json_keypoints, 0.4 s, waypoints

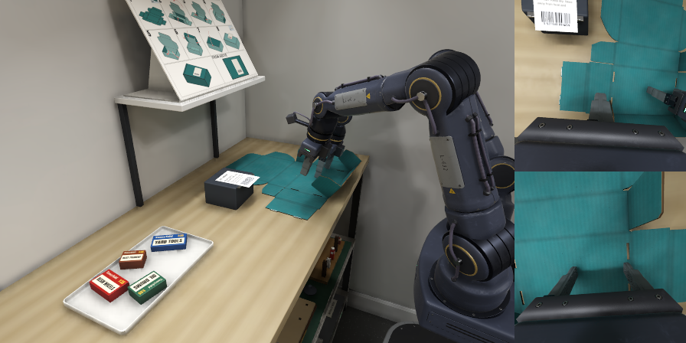R 557 -137 16, 22 1 -98, 7 -100 0, 86. L 522 77 105, 32 -9 -94, 6 -99 12, 0. Base. Camera 108 912 528, 52 -74 -42, -82 -57 -1
{"right": {"points": [530.7, -138.8, 133.6, 553.3, -84.3, 16.5, 560.6, -189.8, 16.5]}, "left": {"points": [483.7, 88.3, 218.3, 522.5, 67.5, 106.2, 521.3, 87.4, 103.9]}, "base": [0.0, 0.0, 0.000]}

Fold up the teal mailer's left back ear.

{"right": {"points": [531.1, -139.4, 120.7, 552.8, -84.8, 3.4, 559.9, -190.5, 3.4]}, "left": {"points": [562.4, 126.3, 186.1, 600.3, 106.6, 73.5, 599.0, 126.5, 71.4]}, "base": [0.1, 0.1, 0.000]}
